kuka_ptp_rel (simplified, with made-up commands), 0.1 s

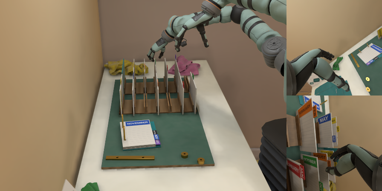R joints 68 112 -71 91 103 -52 -3, 464 -634 218, -2 -50 -87, 97 19 -13, 26, tips 13 20 105, 20 59 106, 5 59 105. L joints 145 27 -92 69 -105 99 -139, 484 -98 444, 0 0 -100, -100 0 0, 81, tips 13 10 103, 18 -89 104, 3 -90 105. Torso joints 232. Base. Camera 875 928 800, -19 -88 -44, -97 23 -3

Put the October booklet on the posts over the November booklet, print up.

R: PTP_REL {A1 -0.49, A2 -0.31, A3 -0.44, A4 -3.26, A5 3.40, A6 0.55, A7 -0.65}
R: GRIP(26.3)
